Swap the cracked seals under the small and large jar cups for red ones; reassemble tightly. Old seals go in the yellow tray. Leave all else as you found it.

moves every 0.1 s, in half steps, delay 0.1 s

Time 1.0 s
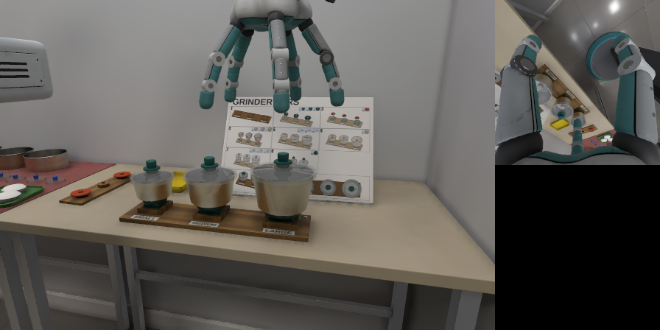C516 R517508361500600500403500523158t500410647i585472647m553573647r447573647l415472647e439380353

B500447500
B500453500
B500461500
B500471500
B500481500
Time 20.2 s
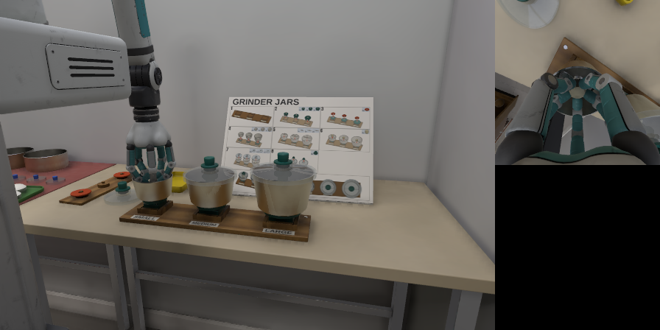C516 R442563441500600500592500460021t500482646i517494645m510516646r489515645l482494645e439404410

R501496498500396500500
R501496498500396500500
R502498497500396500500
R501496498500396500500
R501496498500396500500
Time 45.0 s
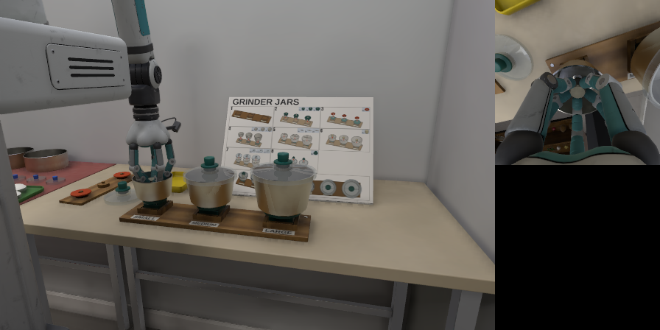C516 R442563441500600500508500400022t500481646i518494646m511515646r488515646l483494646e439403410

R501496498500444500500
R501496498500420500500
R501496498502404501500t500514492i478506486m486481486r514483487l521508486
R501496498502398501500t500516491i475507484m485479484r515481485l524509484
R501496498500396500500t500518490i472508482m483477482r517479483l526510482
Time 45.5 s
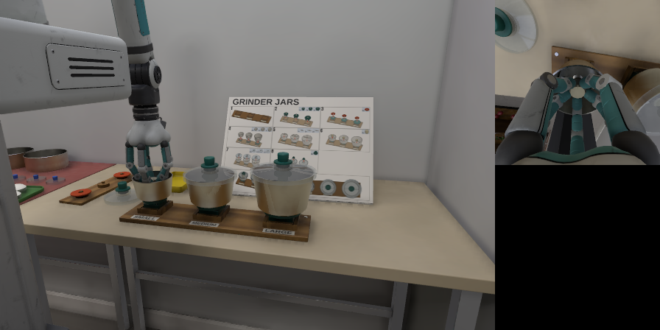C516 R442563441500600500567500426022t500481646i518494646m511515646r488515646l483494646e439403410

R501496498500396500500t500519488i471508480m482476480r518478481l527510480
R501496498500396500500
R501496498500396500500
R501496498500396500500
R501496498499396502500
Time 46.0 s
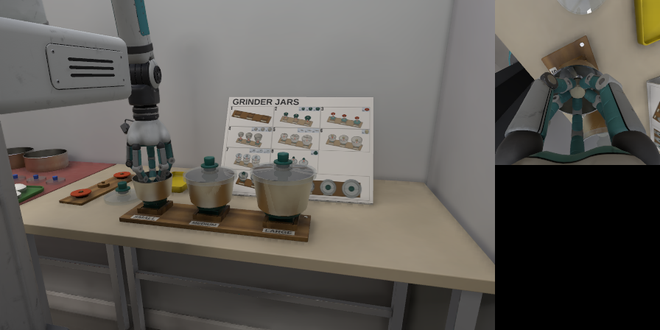C516 R442563441500600500599500515021t500482645i518494646m511515646r488515646l483494646e439403410

R501496498499396502500
R501496498500396500500
R501496498500396500500
R500496500500396500500
R500496500500396500500
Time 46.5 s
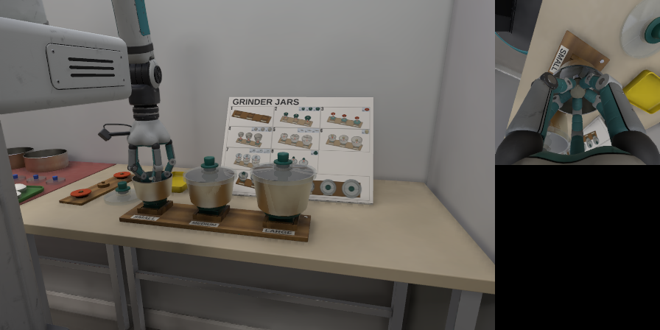C516 R442563441500600500543500590021t500482645i518494646m511515646r488515646l483494646e439403410

R500496500500396500500
R500496500500396500500
R501496498500396500500
R501496498500396500500i472507481l527511481
R498496499500396500500
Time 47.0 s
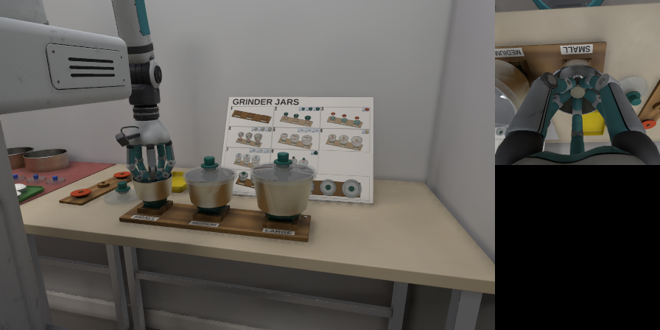C516 R442563441500600500449500586021t500482645i518494646m511515646r488515646l483494646e439403410

R498496499500396500500
R499496497500396500500
R499496497500396500500
R499496497500396500500
R499496497500396500500
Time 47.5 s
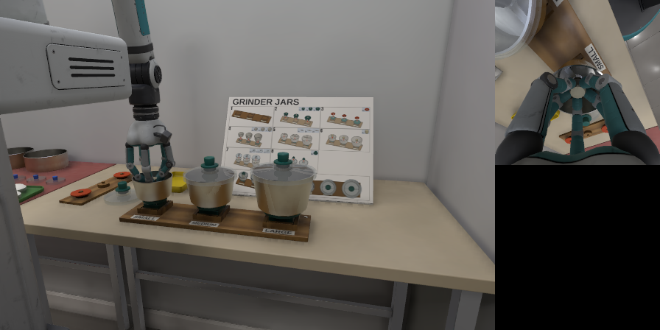C516 R442562441500600500400500505021t500482645i518494646m511515646r489515646l483494646e439403410

R501496498500404500500
R501496498500416500500
R499496497500444500500
R499496497502476501500
Rr518479481
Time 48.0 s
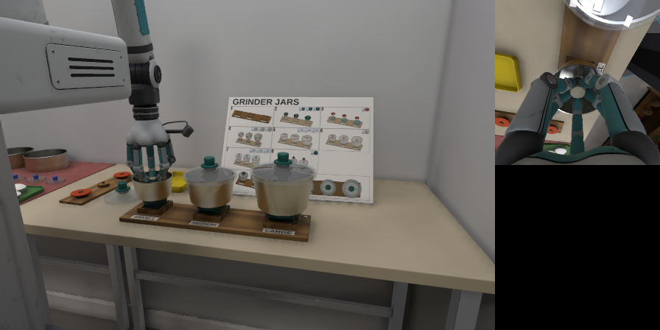C516 R442562441500600500421500438021t500482645i518494646m512515646r489515646l483494646e438403410

R501496498500500500500
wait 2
Rt500518489i473507482m482478481r517480482l525510482
Rt500509496i486504493m491489493r509490493l513505493
R499492497t500499500i499500500m500499500r500499500l501500500
R499488497i501500500m500501500r499500500l499500500
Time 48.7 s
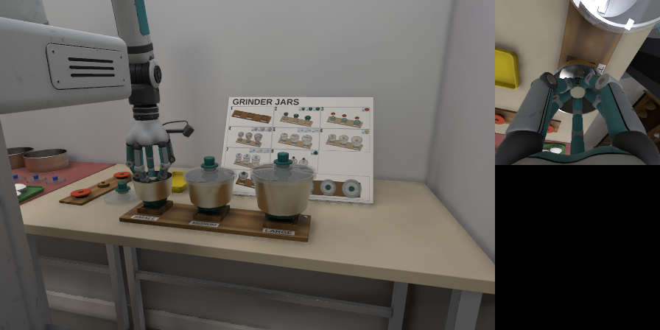C516 R442562441500600500422500438022t500481646i519494647m512515647r489516646l483494646e438403410

R501482498500506500500m500500499r500500499
R501480498500532500500t500500499i500500499m500500499r500501499l500500499
R502482497502560501500t500499499i500500499m500501499r500501499l499500499
R502492497500584500500t500498500i502499500m501503500r499502501l497499500
R501496498500598500500t500498501r498502501l497499500
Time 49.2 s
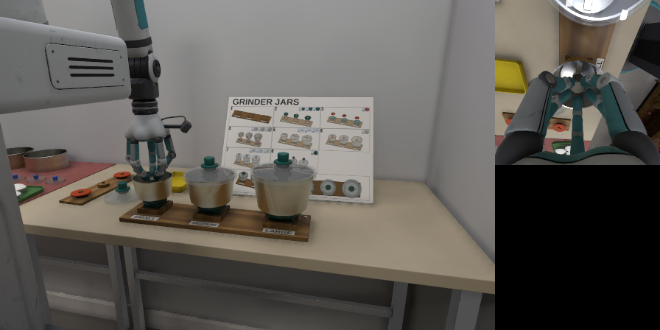C516 R442559441500600500406500465026t500479645i520493646m513516646r488517645l481494646e438400407

R501498498500602500500
R502498497500602500500t500499501i501500500l498499500
R502498497500604500500
R501498498500604500500t500499500r500501500
R501500498500604500500
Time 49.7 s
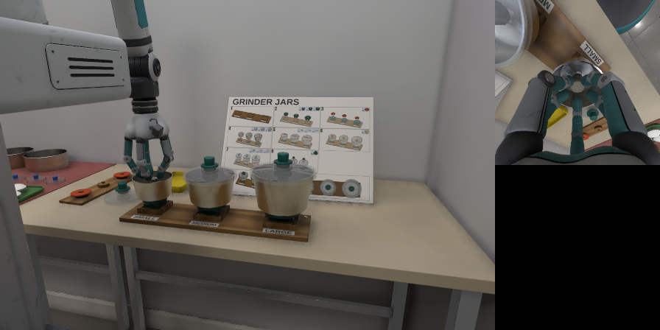C516 R442559441500600500418501558030t500477647i522493647m514519647r486518646l478493646e438400407

R501500498500604500500
R502498497500604500500
R502498497502604501500
R501498498502604501500
R501498498500604500500
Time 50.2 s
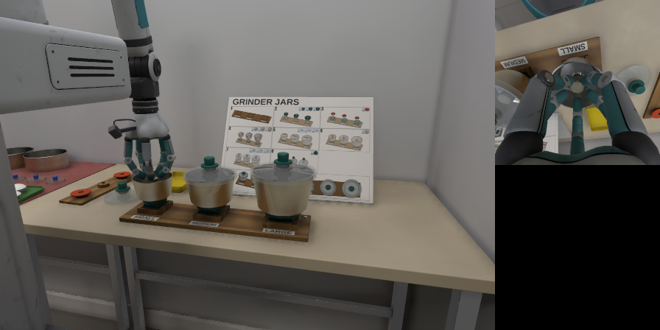C516 R442559441500600500503500600031t500476646i522493647m514519647r487519646l478493646e438400407

R501498498500604500500
R501498498500602500500
R502498497500602500500
R502498497500604500500
R501498498500604500500
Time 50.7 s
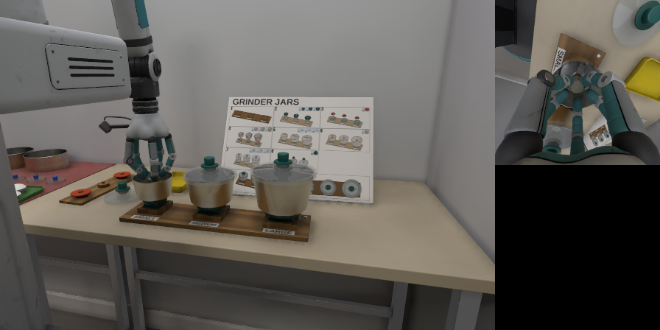C516 R442559441500600500584500554031t500476646i522493647m514519647r487519646l478493646e438400407

R501498498502604501500
R501498498502604501500
R502498497500604500500
R501498498500604500500
R501500498500604500500
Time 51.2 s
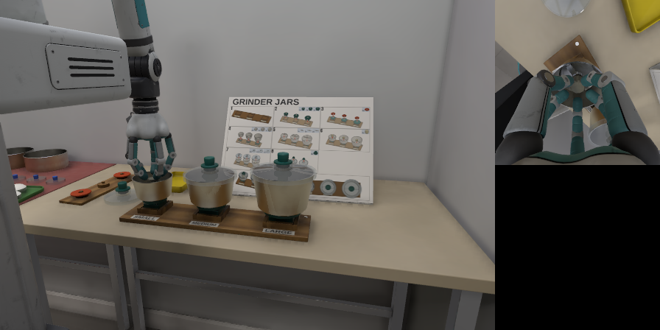C516 R442559441500600500591500460031t500476646i522493647m514519647r487519646l478493646e438400407

R501498498500604500500
R502498497500602500500
R502498497500592500500
R501500498500580500500
R501506498500550500500
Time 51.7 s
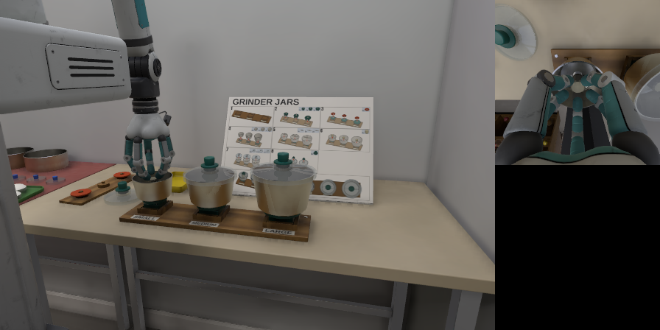C516 R442559441500600500523500403031t500476646i522493647m514519647r487519646l478493646e438400407

R501514498500520500500
R501516498
R501512498
R501506498
hold
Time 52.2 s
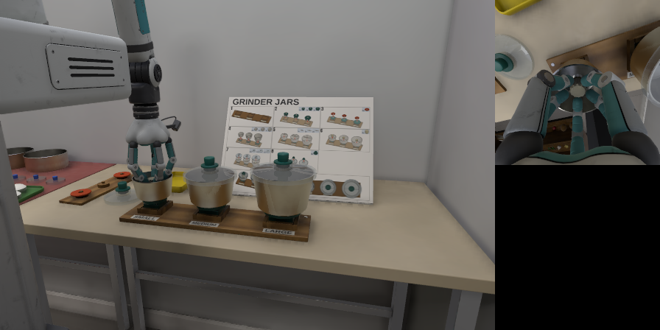C516 R442562441500600500507500400031t500476646i522493647m514519647r487519646l478493646e439403410

Rl500500501
hold
Rt500501500i499500500m499499500r500499500
R502498497t500504500i495502500m497496500r502497500l503501500
Rt500505500r502496500l505502500
Rt500505500i495502500m497496500r503496500l505502500
R501498498t500499500i500500499m500500499r503496500l505502500
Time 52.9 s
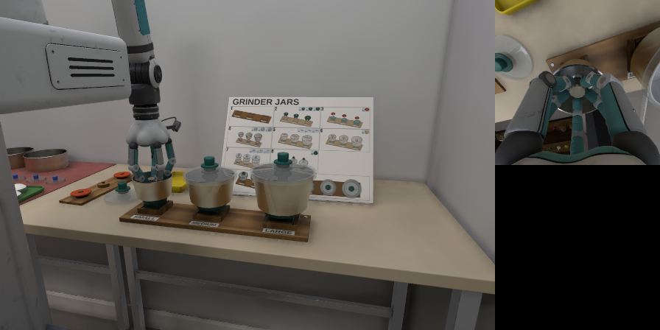C516 R442562441500600500507500400026t500479647i520494647m512517647r488517647l481494647e439403410

Rt500503498i494502497m496495497r503496498l505502497
Rt500512493i483506490m490486490r509487491l515505490
Rt500517491i477508486m486481486r513483486l520507486
Rt500515492r512484487
R501496498i478507487m487482488r512484488
R501496498500498500500i478506487l519506489
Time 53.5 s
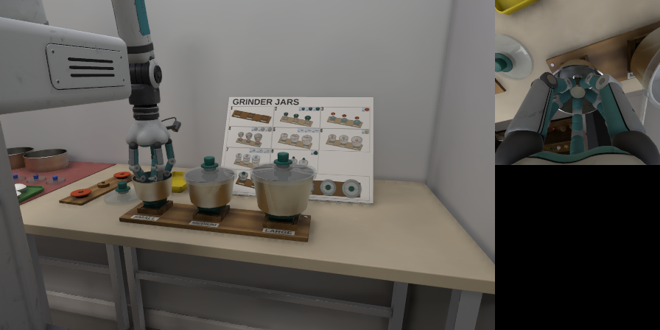C516 R442562441500600500508500400022t500481646i519495647m512516646r489515646l483495646e439403410

R501496498500474500500
R501496498500444500500
R501496498502420501500
R501496498502404501500t500515492i477506486m487481486r514484487l520507487
R501496498500398500500t500517491i474507484m485478484r516482485l523508485
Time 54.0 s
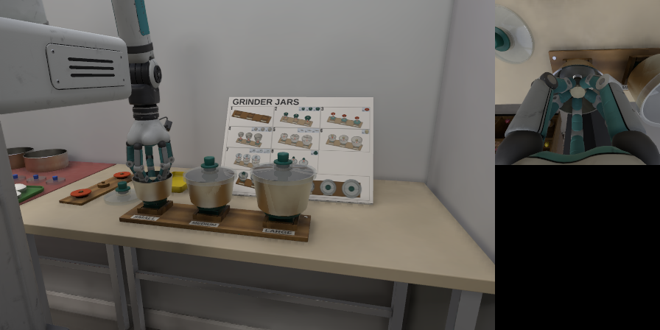C516 R442562441500600500551500414022t500481646i518495646m511516646r488515646l483494646e439403410

R501496498500396500500t500519489i472508481m484476481r517480482l525508482
R501496498500396500500t500519488i471508480m483475480r518479481l527509481
R501496498500396500500
R501496498500396500500
R501496498500396500500
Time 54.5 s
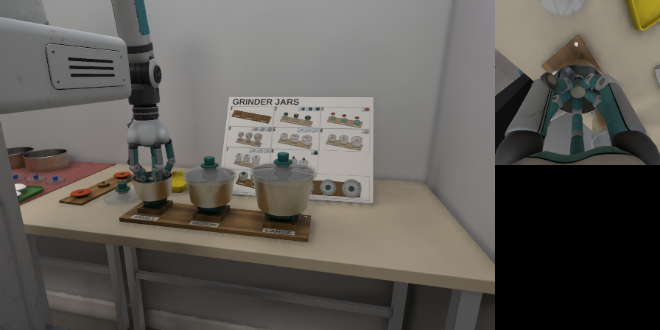C516 R442562441500600500600500495021t500482646i518495646m511516646r489515646l483494646e439403410

R501496498499396502500
R500496500499396502500
R500496500500398500500
R500496500500396500500
R500496500500396500500
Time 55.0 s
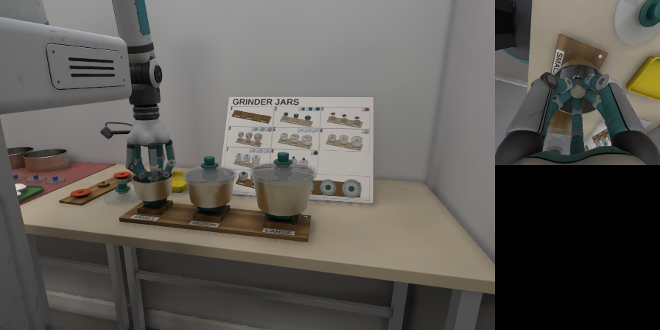C516 R442562441500600500560500580021t500482646i518495646m511516646r488515646l483494646e439403410

R500496500500396500500
R500496500500396500500i471507480r519480481
R500496500500396500500
R499496497500396500500
R499496497500396500500
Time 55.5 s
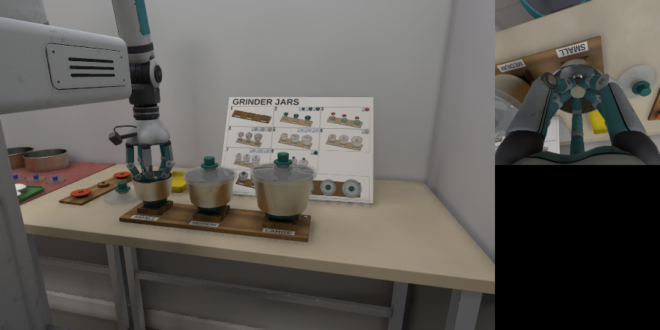C516 R442562441500600500467501594021t500481646i518494646m511515646r489514646l483494646e439403410

R499496497500396500500
R499496497500396500500
R499496497500396500500
R501496498500396500500
R501496498500396500500
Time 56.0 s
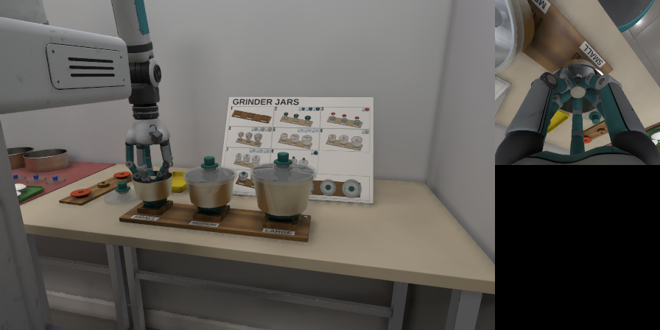C516 R442562441501600500403501525021t500481646i518494646m512515646r489515645l483494646e438402409

R501496498500396500500
R500496496500404500500
R502494497500416500500
R501496498500444500500
R501498498499476502500
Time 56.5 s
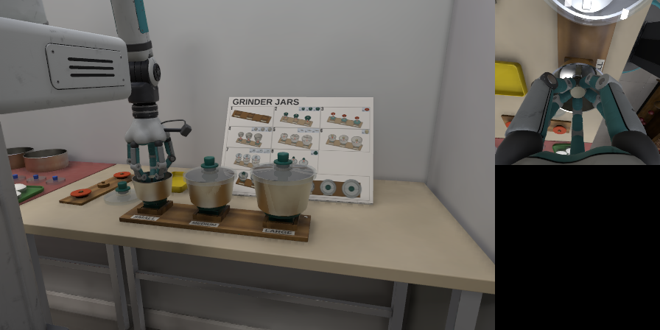C516 R442561441501600500418501442021t500482646i518494646m512515646r489515645l483494646e438402409

Rt500516491i474506484m485479484r517484486l522507486
Rt500513493i478504487m487482487r515487489l518506489
hold
R501486498
R501468498i477506487m486483488r514486489
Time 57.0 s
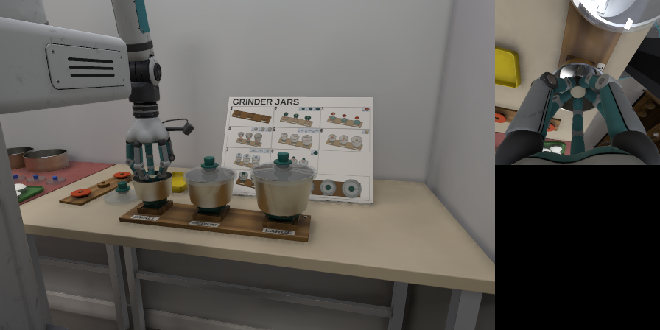C516 R442561441500600500422500438022t500481646i518493647m513515646r490515646l483495646e438401408

R495448497
R484430496t501514492i477507486m485483487r513486489l519504489
R463436497
R436462496t501516491i475508484m483481485r514484487l521504487
R416494499500500500500t501518490i473509482m482479483r515482485l523505485
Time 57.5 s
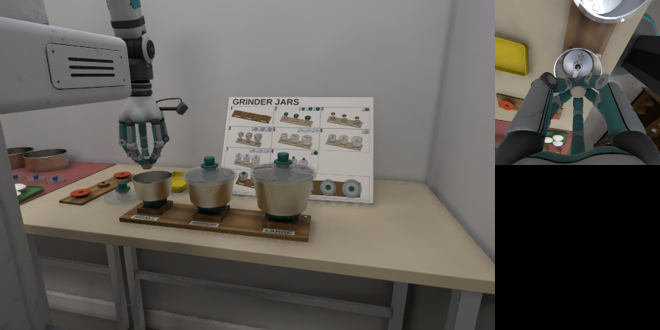C516 R436547441500600500422500438022t500481646i518493647m513515647r490515646l483495646e432391398

R409520499t501517490
R407532498t501519489i470509479m481477480r517480483l525506483
R405536497t501519488i469509478r517480482
R404536494t501519488
R403536496t501519489
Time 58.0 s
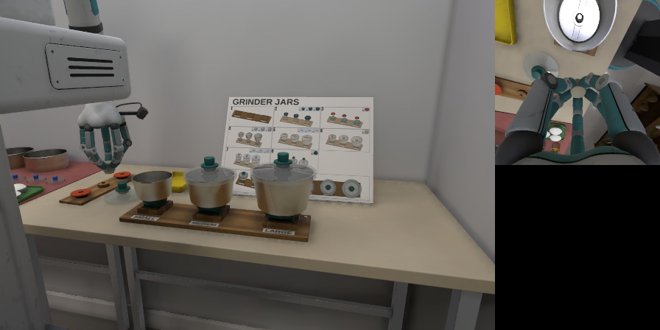C516 R410554441501600500422500438021t500481646i518494647m512515646r490515645l484494646e416397403

R402536498
R402538498
R408538496t501519488r517480483l525507483
R415536496
R433544497
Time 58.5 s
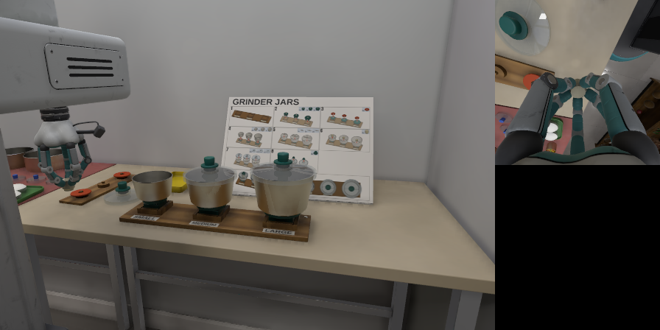C516 R384564440501600500422501438021t500481646i518494647m512515646r490515645l484494645e399408406

R454558497
R476556498t501519489m481477480
R491542500t501519489
R500526500t501519489
R502518497t501513493i477506485m485483487r513487490l517504490
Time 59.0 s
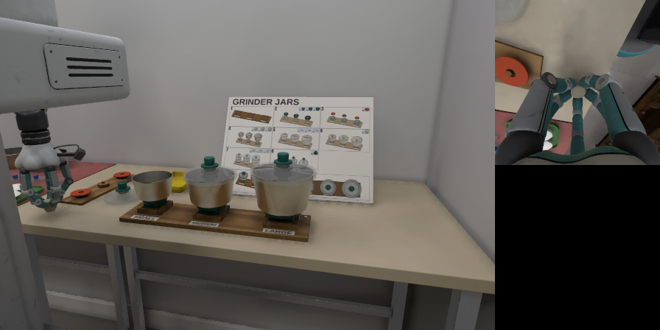C516 R374578440501600500422500438021t500481646i518494647m512515646r490515645l484494645e392419411

R502510497t501513493
Rt501514493
Rt501515492i475507484m485482486r514485488l519504489
Rt501516491i474507483m484480485r515484487l521505488
Rt501515491i475507484m484481485r514485488l520505488
Rt501507496i487504493m492491494r507493495l510502495
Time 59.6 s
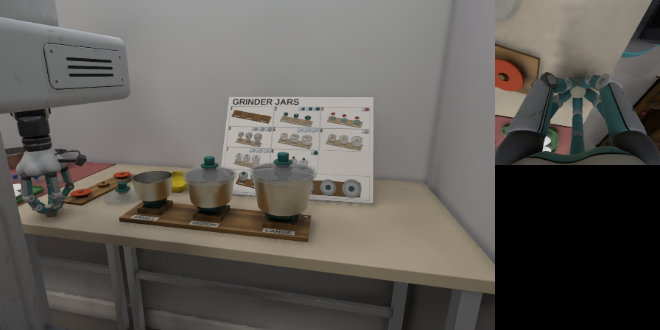C516 R374580440500600500422500438022t500481646i518494647m512515646r489515646l483494646e391420411

Rt500499500i500500501m500500501r501500500l500501500
Ri501500500m501500500r500501500l499500500
Rt500499500m501500500
Ri500500499m500500499r500501499l500500499
Rt500499499i501499499m500501499r500501499l499499499
Rt500495500i505498500m503505500r497504500l495498500
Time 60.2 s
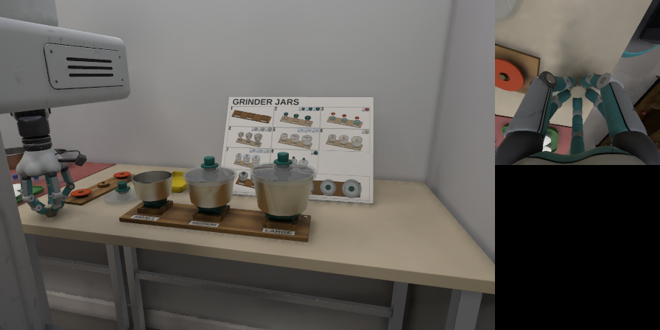C516 R374580440500600500422500438026t500479646i521494647m513517647r488517646l481494646e391420411

Rt500493500i506497499m503506499r496505500l493498500
Rt500495501i505498500m503504500r497504501l495499501
Rt500499501i502499500m501502500
R501496498
hold
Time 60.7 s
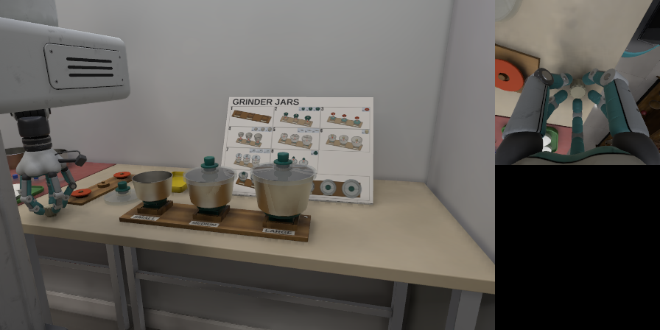C516 R374580440500600500422500438038t500474647i526491647m516522646r484521646l475492647e391420411

R501496498
Rm500499500
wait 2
R501480498t500498499i501500500m501501500r499501500l498499500
R503460499t500495499i504499500m503504500r497504500l495498500
R506434497500502500500t500491500i508498500m505507500r495507500l492497500
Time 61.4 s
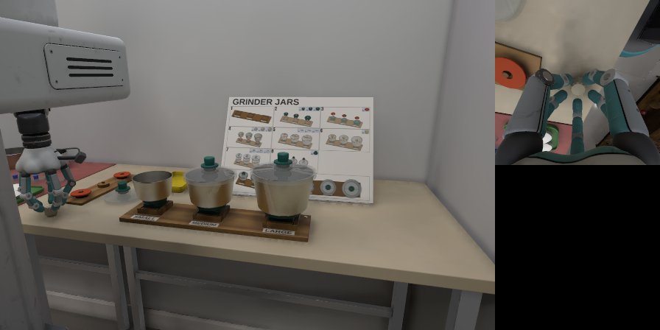C516 R374575440500600500422500438040t500472646i527491647m517522646r483522647l473491647e392417410

R514416496500504500500t500489500i510497500m506509500r494509500l490497500
R533412498500506500500t500489500i511496500m507510500r493510500l489497500
R557422497500506500500t500489500i511496500m507510500r493510500l488496500
R579444499500506500500t500489500i512496500m507510500r493510500l488496500
R594466500500508500500t500489500i512496500m507510500r493510500l488496500
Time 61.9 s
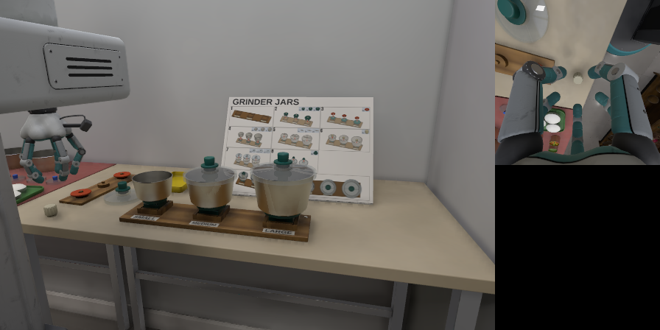C516 R386555440500600500419500442073t500455647i542486647m526536646r474536647l458486647e404400401

R601482500498508499500t500489500i512496500m507510500r493510500l489496500
R604486499498508499500t500489500i511497500m507510500r493510500l489496500
R605488497501508498500t500488500i511497500m507510500r493509500l489496500
R605488497501508498500t500492500
R604488499501508498500m503504500r497504500
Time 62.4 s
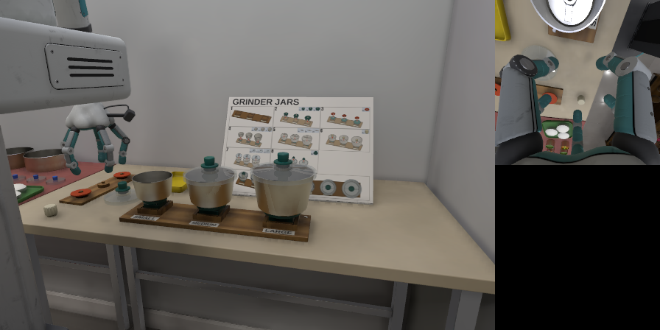C516 R414551441500600500414500449107t500438647i558481647m536550647r464549647l442481647e421395401

R604488499501508498500i502499500
R601488500500508500500l499500500
R592488499500508500500
R572490499499506497500
R547494499
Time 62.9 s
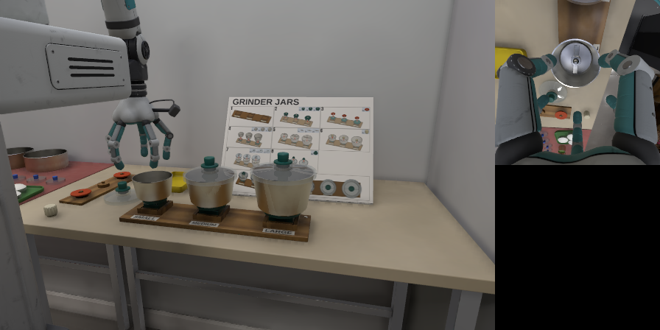C516 R439549441500600500411500455110t500437647i559481647m537551647r463551647l441481647e436393400

R522496498501502498500
R506498497
hold
R501498498
R501502498
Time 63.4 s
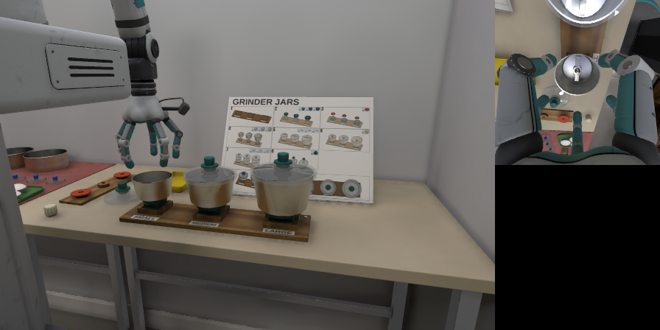C516 R442548441500600500410500456110t500437647i559481647m537551647r463551647l441481647e437393399

R501516498
R501534498
R504548497
R504554497
R502544497
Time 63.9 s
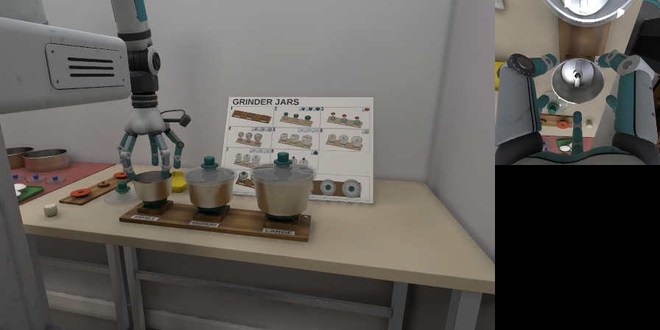C516 R442559441500600500410500456110t500437647i559481647m537551647r463551647l441481647e438400407

R500530496
R501514498
hold
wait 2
Rt500504500i497501500m498497500r502497500l503501500
Rt500505500i496502500m497496500r503496500l504502500
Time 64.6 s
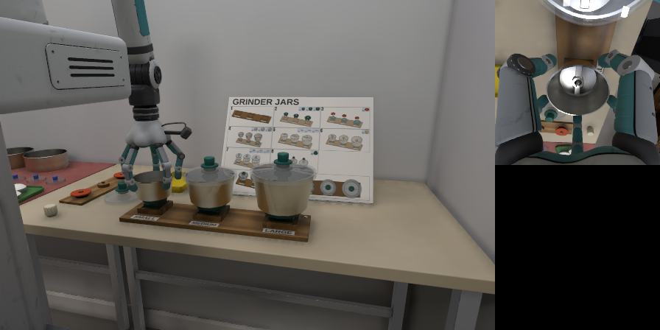C516 R442563441500600500410500456109t500438647i559481647m537551647r463551647l441481647e439403410

Rt500505500i496501500m497496500l504502500
Rt500505500i495501500m497496500r503496500l505502500
Rt500505500i495501500m497496500r503496500l505501500
Rt500505500i495502500m497496500r503496500l505501500
Rt500505500i495502500m497496500r503496500l505501500
